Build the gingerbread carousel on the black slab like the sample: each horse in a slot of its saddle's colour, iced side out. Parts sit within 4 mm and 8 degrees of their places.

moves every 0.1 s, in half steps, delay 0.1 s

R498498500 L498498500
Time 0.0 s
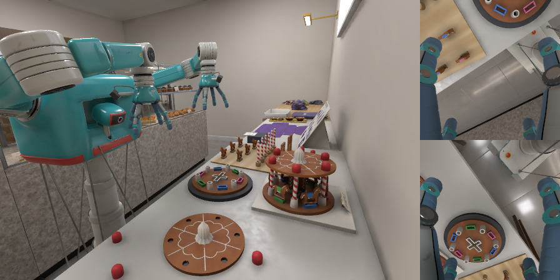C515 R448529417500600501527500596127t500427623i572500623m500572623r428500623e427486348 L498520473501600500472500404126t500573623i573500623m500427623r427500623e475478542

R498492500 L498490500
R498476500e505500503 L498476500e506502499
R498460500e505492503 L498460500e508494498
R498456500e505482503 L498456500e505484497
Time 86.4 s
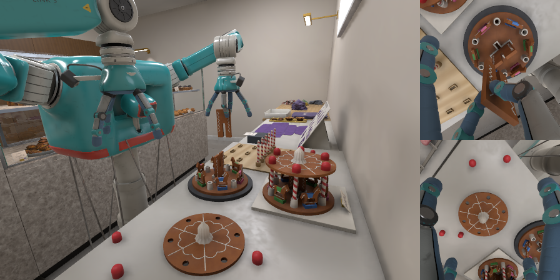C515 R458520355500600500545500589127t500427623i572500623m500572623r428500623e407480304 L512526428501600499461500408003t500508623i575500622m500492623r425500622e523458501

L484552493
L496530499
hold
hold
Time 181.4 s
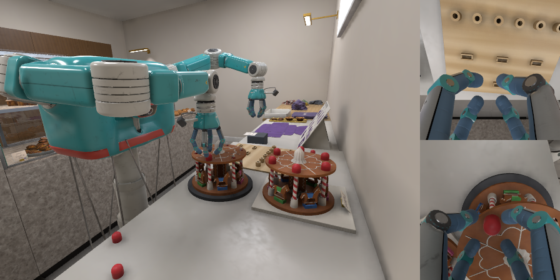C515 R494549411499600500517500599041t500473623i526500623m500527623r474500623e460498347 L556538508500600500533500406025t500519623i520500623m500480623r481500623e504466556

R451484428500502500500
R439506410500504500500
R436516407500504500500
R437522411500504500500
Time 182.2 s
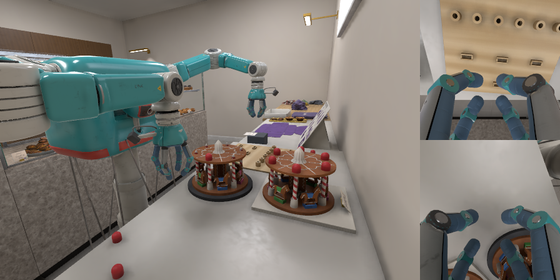C515 R471553375500600500522500598041t500473623i526500623m500527623r474500623e434499316 L556538508500600500533500406025t500519623i520500623m500480623r481500623e504466556

R437526411500504500500
R439526410498504500500
R439526410498504500500
R439526410500504500500
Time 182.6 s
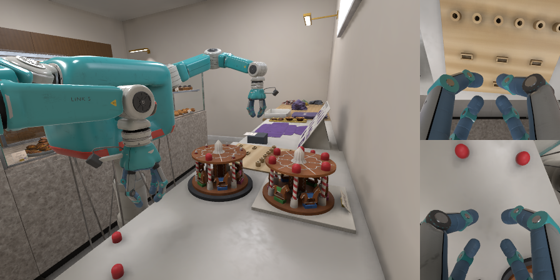C515 R459559356500600500525500597041t500473623i526500623m500527623r474500623e411498305 L556538508500600500533500406025t500519623i520500623m500480623r481500623e504466556

R439526412500504500500
R448526425
R465528448
R479522470
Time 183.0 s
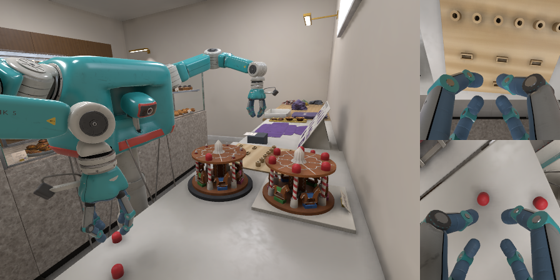C515 R447566339501600500527500596041t500473623i526500623m500527623r474500623e389494301 L556538508500600500533500406025t500519623i520500623m500480623r481500623e504466556

hold
hold
hold
hold
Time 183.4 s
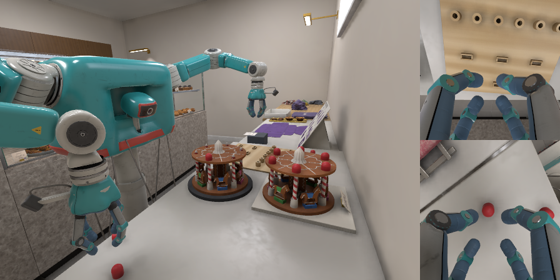C515 R446568336500600500527500596041t500473623i526500623m500527623r474500623e385493301 L556538508500600500533500406025t500519623i520500623m500480623r481500623e504466556

R504518501
R509538502e518522500
R513556503500502502500e527534501
R513560503
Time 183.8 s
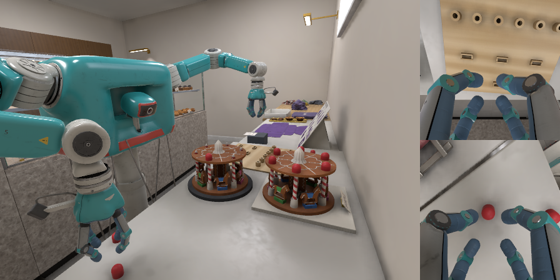C515 R447574337500600500527500596041t500473623i526500623m500527623r474500623e386496301 L556538508500600500533500406025t500519623i520500623m500480623r481500623e504466556

R507556503
R504544501
R500534500
R500524500
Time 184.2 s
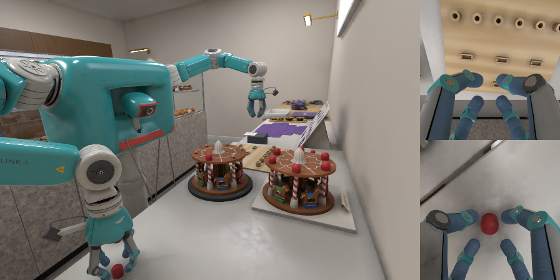C515 R449585337499600500528500596041t500473623i526500623m500527623r474500623e391503302 L556538508500600500533500406025t500519623i520500623m500480623r481500623e504466556

R498514500
hold
hold
Rt500504500i497500500m500496500r504500500
Rt500505500i496500500m500495500r505500500
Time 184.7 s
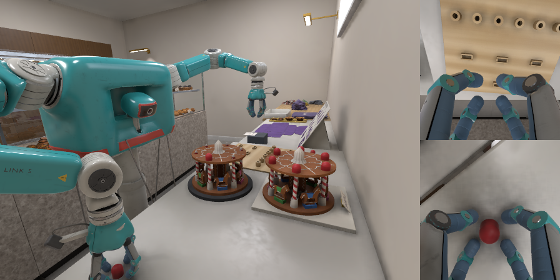C515 R449588337500600500528500596041t500473623i526500623m500527623r474500623e391506302 L556538508500600500533500406025t500519623i520500623m500480623r481500623e504466556

Rt500505500
Rt500505500i496500500m500495500r505500500
Rt500505500i496500500m500495500r505500500
Rt500505500i496500500m500495500r505500500
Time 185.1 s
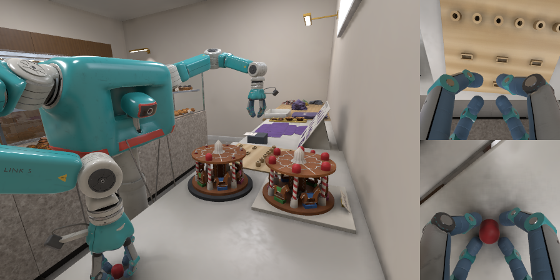C515 R449588337500600500528500596031t500479623i523500623m500522623r478500623e391506302 L556538508500600500533500406025t500519623i520500623m500480623r481500623e504466556

Rt500505500i496500500m500495500r505500500
Rt500505500i496500500m500495500r505500500
Rt500505500i496500500m500495500r505500500
Rt500500499i496500500m500499500r505500500
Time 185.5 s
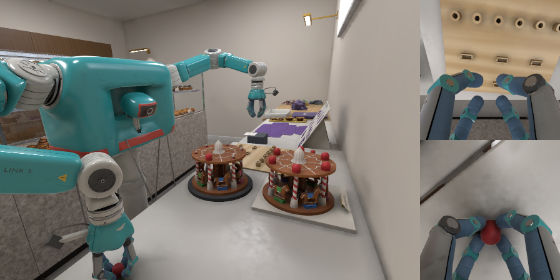C515 R449588337500600500528500596020t500484623i518500623m500518623r484500623e391506302 L556538508500600500533500406025t500519623i520500623m500480623r481500623e504466556

R500498500t500502499i499500500m500498499r502500499
Rt500505498i495500498m500493497r506500497
Rt500509496i490500495m500488494r511500494
Rt500511495i486500493m500485493r514500493
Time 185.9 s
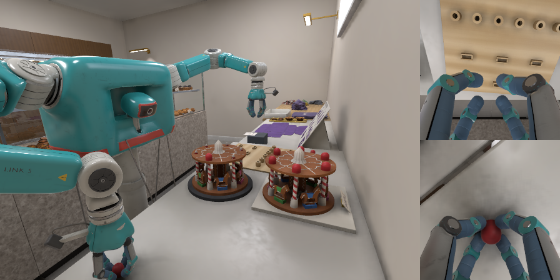C515 R449588337500600500528500596019t500485623i517500623m500517624r485500624e391506302 L556538508500600500533500406025t500519623i520500623m500480623r481500623e504466556

R498494502i487500493
R498480502i488500494
R501466506
R512462528r513500493
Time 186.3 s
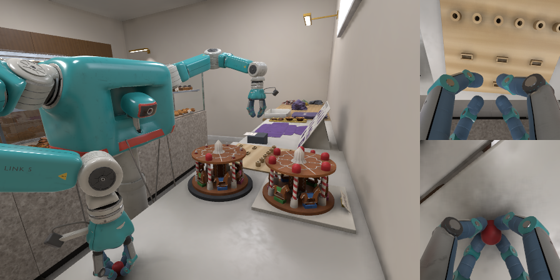C515 R449587337499600500528500596017t500486623i516500623m500516623r486500623e391505302 L556538508500600500533500406025t500519623i520500623m500480623r481500623e504466556

R519462553
R528460576500498500500
R533456589
R536456595500496500500
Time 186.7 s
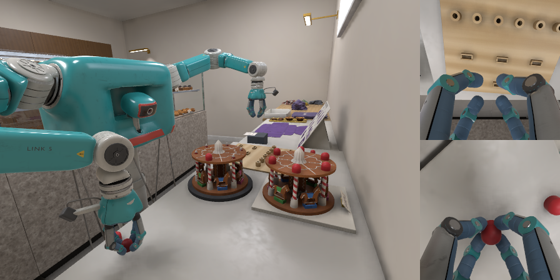C515 R452579347500600500527500596017t500486623i516500623m500516623r486500623e398505303 L556538508500600500533500406025t500519623i520500623m500480623r481500623e504466556

R536456595500496500500
R536456595500496500500e597508535
R536456595500496500500e598502541
R536458595
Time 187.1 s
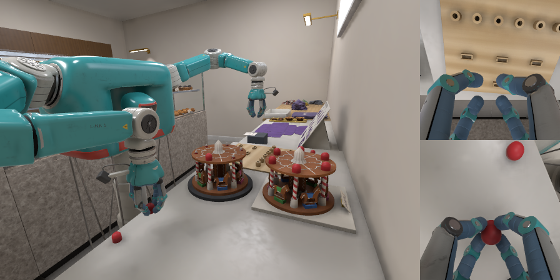C515 R460569367500600500525500597017t500486623i516500623m500516623r486500623e418508309 L556538508500600500533500406025t500519623i520500623m500480623r481500623e504466556

R534458595502496500500
R536456595502496500500
R536456595500496500500
R536456597500496500500
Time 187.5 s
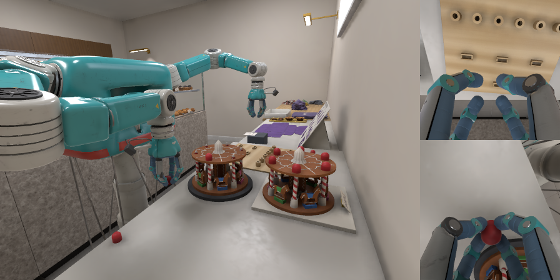C515 R468561388499600501522499598017t500486623i516500623m500516623r486500623e438508321 L556538508500600500533500406025t500519623i520500623m500480623r481500623e504466556

R536456597
R536458595502496500500
R534460595
R534462595500498498500
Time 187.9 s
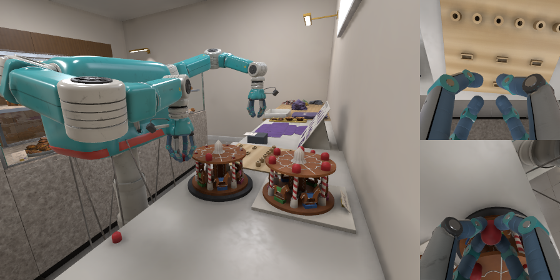C515 R476552408499600501519499598017t500486623i516500623m500516623r486500623e454505338 L556538508500600500533500406025t500519623i520500623m500480623r481500623e504466556

R533466591500498498500
R527480572
R518496547
R509502523
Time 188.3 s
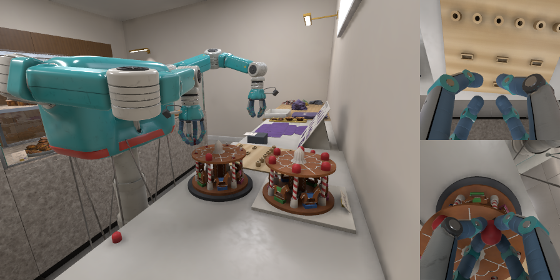C515 R482546427499600501518500598017t500486623i516500623m500516623r486500623e463500356 L556538508500600500533500406025t500519623i520500623m500480623r481500623e504466556

hold
hold
hold
hold
R498514498
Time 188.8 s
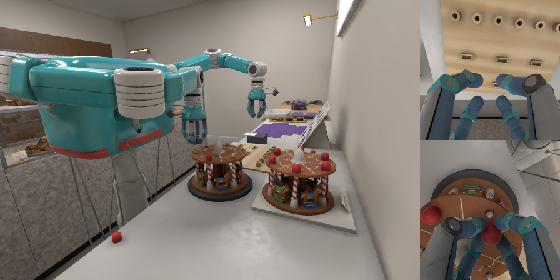C515 R483546430499600501518499598017t500486623i516500623m500516623r486500623e464500359 L556538508500600500533500406025t500519623i520500623m500480623r481500623e504466556

R500528498
R498528498
R498518500
R498512500
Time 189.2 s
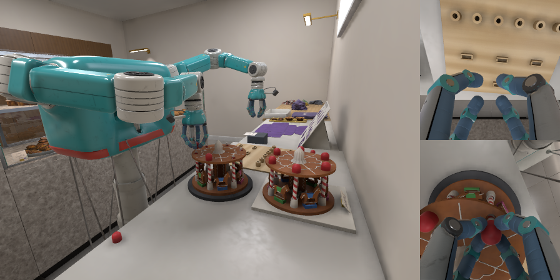C515 R484551429499600501518499598017t500486623i516500623m500516623r486500623e464503359 L556538508500600500533500406025t500519623i520500623m500480623r481500623e504466556

R498510500
R498508500
R500508500
hold
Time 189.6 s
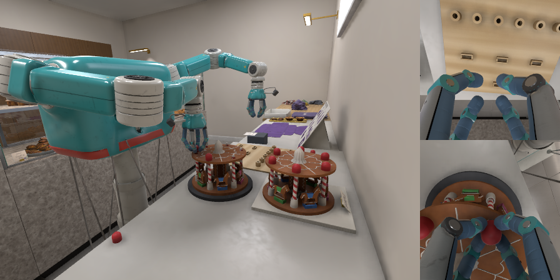C515 R483554429499600501518499598017t500486623i516500623m500516623r486500623e463504359 L556538508500600500533500406025t500519623i520500623m500480623r481500623e504466556

hold
hold
R498500500t500505498i494500497m500493497r507500497
R498504500t500501500i499500500m500499500r501500500
Rt500498500i501500500m500501500r498500500
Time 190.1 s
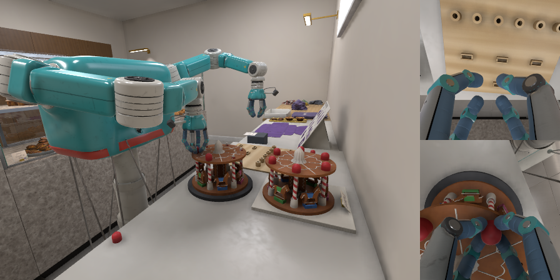C515 R484555429500600501518499598017t500486623i516500623m500516623r486500623e463505359 L556538508500600500533500406025t500519623i520500623m500480623r481500623e504466556

Rt500497500i503500500m500503500r497500500
Rt500496499i504500499m500504499r496500499
Rt500492500i508500500m500508500r492500500
Rt500490500i509500500m500508500r490500500
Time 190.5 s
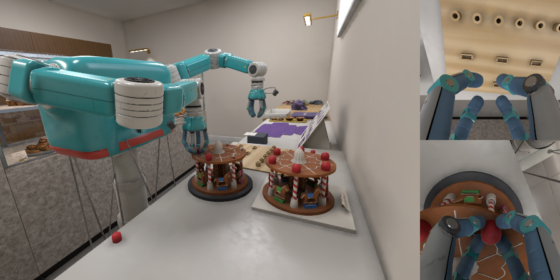C515 R484555429500600501518499598023t500483623i519500623m500519623r483500623e463505359 L556538508500600500533500406025t500519623i520500623m500480623r481500623e504466556

R498496500i506500501r492500500
R498482500
R500464498
R503452487
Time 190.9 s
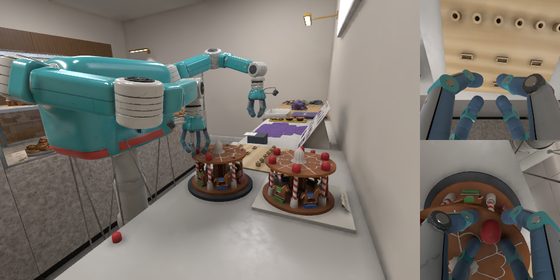C515 R483554429499600501518499598040t500474623i526500623m500526623r474500623e463505359 L556538508500600500533500406025t500519623i520500623m500480623r481500623e504466556

R508450470
R520466439498498500500
R529486412496496499500
R532496399495496497500
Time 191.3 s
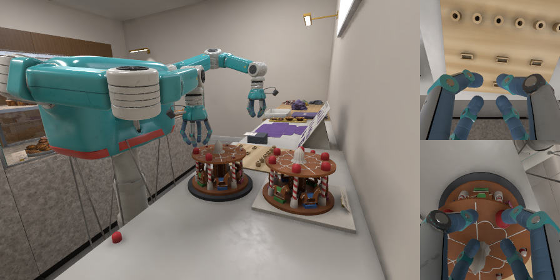C515 R486545422500600500517500598041t500473623i526500623m500527623r473500623e462500353 L556538508500600500533500406025t500519623i520500623m500480623r481500623e504466556

R532500397495496495500
R532506397495494495500
R532512399495494495500
R532518399493494495500
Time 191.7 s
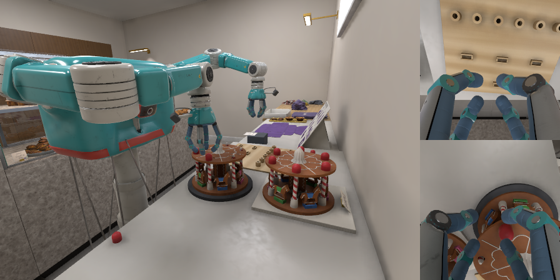C515 R494546400503600497514502599041t500473623i526500623m500527623r473500623e456499339 L556538508500600500533500406025t500519623i520500623m500480623r481500623e504466556

R533520401493496495500
R533522401493496495500
R531524402493494495500
R531522402493494493500
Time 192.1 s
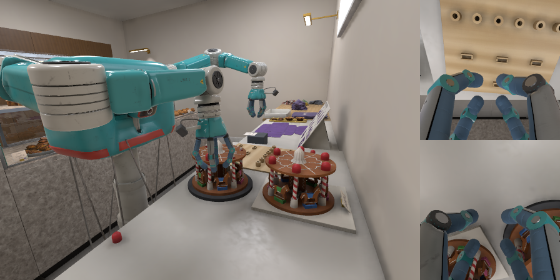C515 R502552376507599492510507599041t500473623i526500623m500527623r473500623e447500327 L556538508500600500533500406025t500519623i520500623m500480623r481500623e504466556

R531522402494494493500
R533522401495494495500
R533524401493496495500
R531524402493496495500
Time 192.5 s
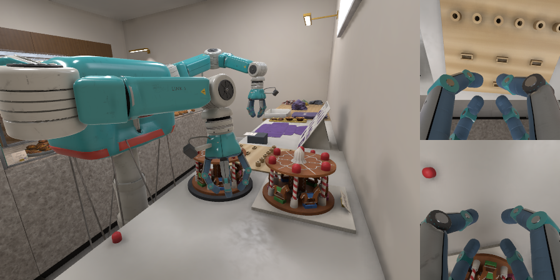C515 R509557357510599489506510599041t500473623i526500623m500527623r473500623e442501323 L556538508500600500533500406025t500519623i520500623m500480623r481500623e504466556

R531524404493494493500e490498490
R531524404493496495500e493502495
R531522410495496497500
R521526432
